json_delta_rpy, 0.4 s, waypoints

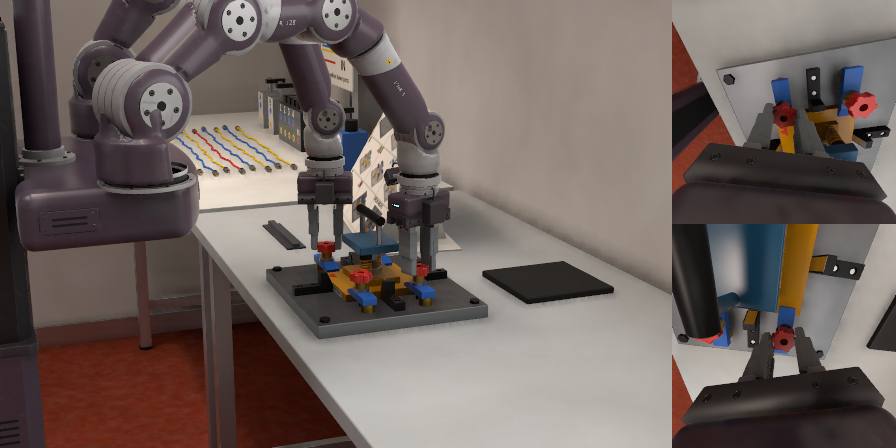R 517 -44 81, 0 0 -100, 95 31 0, 31. L 419 142 82, 0 0 -100, 94 -35 0, 31. Base. Camera -137 -1584 592, 31 92 -26, 95 -32 -1

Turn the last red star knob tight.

{"right": {"position": {"x": 0.5, "y": 0.4, "z": 0.0}, "rotation": {"roll": 0.4, "pitch": -0.1, "yaw": 0.3}, "grip": 0.45}, "left": {"position": {"x": 0.5, "y": -1.6, "z": 0.2}, "rotation": {"roll": -0.1, "pitch": -0.3, "yaw": 0.1}, "grip": 0.44}, "base": {"forward": 0.1, "left": 0.0, "turn_left": 0.0}}
